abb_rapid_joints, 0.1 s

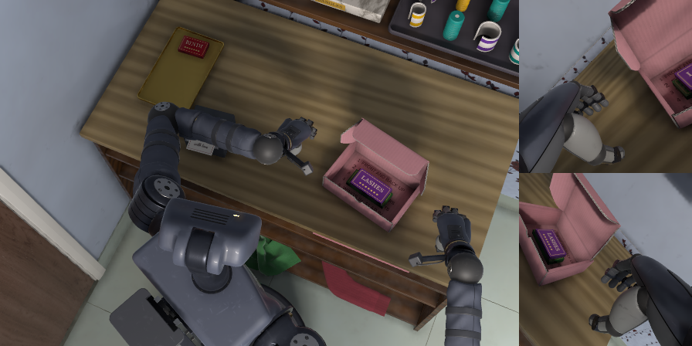R joints 66 65 -66 107 85 -48 -6, 554 -226 177, 12 12 -99, 71 69 17, 52, tips 15 13 124, 21 80 125, 4 81 125, -12 81 121, -28 83 109. L joints 46 47 -55 131 25 -98 73, 484 190 135, 10 1 -100, -97 -20 -10, 67, tips 15 -6 125, 21 -88 125, 4 -88 125, -13 -88 122, -27 -88 109. Torso joints 666. Base. Camera -53 -334 1749, 23 31 -92, 74 -67 -4
T_ROB_R: MoveAbsJ [65.7,64.6,-66.0,107.2,84.9,-48.0,-5.5], vmax, fine, tool0;
T_ROB_R: g_MoveTo 52.1;
T_ROB_R: Set_thumb [14.8,13.4,124.4];
T_ROB_R: Set_index [21.3,80.3,125.3];
T_ROB_R: Set_middle [4.0,80.6,125.3];
T_ROB_R: Set_ring [-12.5,80.7,121.3];
T_ROB_R: Set_little [-27.6,83.1,109.4];
T_ROB_L: MoveAbsJ [46.0,47.4,-55.0,131.3,25.2,-98.2,73.1], vmax, fine, tool0;
T_ROB_L: g_MoveTo 67.1;
T_ROB_L: Set_thumb [15.4,-5.7,124.5];
T_ROB_L: Set_index [21.3,-87.8,125.3];
T_ROB_L: Set_middle [4.0,-87.8,125.4];
T_ROB_L: Set_ring [-12.5,-88.3,121.5];
T_ROB_L: Set_little [-26.9,-88.1,109.5];
Set_torso [665.9];
Set_base [0.0,0.0,0.0];

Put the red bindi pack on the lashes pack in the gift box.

T_ROB_R: MoveAbsJ [65.6,64.6,-66.1,107.2,84.8,-47.8,-5.6], vmax, fine, tool0;
T_ROB_R: g_MoveTo 52.6;
T_ROB_R: Set_thumb [14.9,13.0,124.4];
T_ROB_R: Set_index [21.4,81.0,125.2];
T_ROB_R: Set_middle [4.0,80.5,125.2];
T_ROB_R: Set_ring [-12.5,80.5,121.3];
T_ROB_R: Set_little [-27.6,83.1,108.6];
T_ROB_L: MoveAbsJ [42.9,58.9,-50.6,130.7,29.9,-89.5,71.4], vmax, fine, tool0;
T_ROB_L: g_MoveTo 68.7;
T_ROB_L: Set_thumb [15.4,-5.2,124.5];
T_ROB_L: Set_index [21.3,-89.4,125.3];
T_ROB_L: Set_middle [4.0,-89.4,125.4];
T_ROB_L: Set_ring [-12.5,-89.9,121.5];
T_ROB_L: Set_little [-27.4,-91.0,108.3];
Set_torso [667.2];
